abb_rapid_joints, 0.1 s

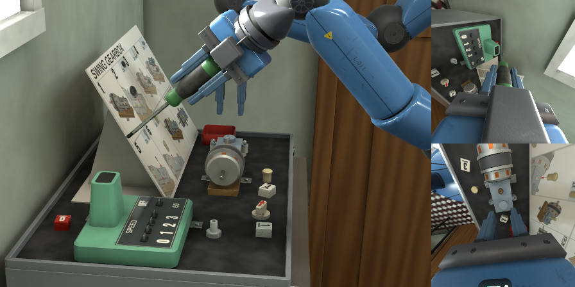R joints -13 43 64 0 -107 99, 654 -79 141, 0 0 -100, 100 8 0, 32. L joints 17 26 112 19 -93 73, 654 319 299, 73 -12 -67, 67 -11 74, 30. Torso joints 845. Base. Camera 428 1333 596, 17 -92 -35, -98 -18 2
T_ROB_R: MoveAbsJ [-13.4,43.1,63.5,0.0,-106.6,98.9], vmax, fine, tool0;
T_ROB_R: g_MoveTo 32.4;
T_ROB_L: MoveAbsJ [17.5,25.7,112.4,19.4,-93.4,72.5], vmax, fine, tool0;
T_ROB_L: g_MoveTo 29.9;
Set_torso [845.0];
Set_base [0.0,0.0,0.0];

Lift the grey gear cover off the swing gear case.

T_ROB_R: MoveAbsJ [-13.3,42.8,63.1,0.0,-105.9,98.9], vmax, fine, tool0;
T_ROB_L: g_MoveTo 0.0;
Set_base [-0.1,0.1,0.0];
